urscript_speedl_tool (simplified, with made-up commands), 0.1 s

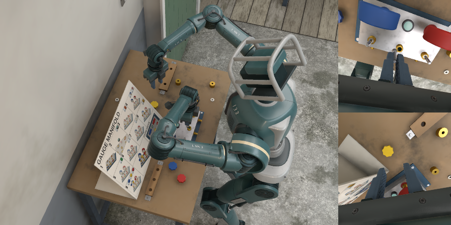R -77 1613 1177, 0 100 0, 72 0 70, 34. L 61 1650 994, 0 100 0, 22 0 98, 7. Base. Camera 1784, -1 85 53, 100 1 0

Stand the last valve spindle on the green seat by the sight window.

right: speedl(in_tool([0.000, 0.000, 0.000, 0.00, 0.00, 0.00]), a=5)
right: rq_move(175)
left: speedl(in_tool([-0.013, 0.034, 0.087, 0.00, 0.00, 0.00]), a=5)
left: rq_move(255)
set_base([0.000, 0.000, 0.00])
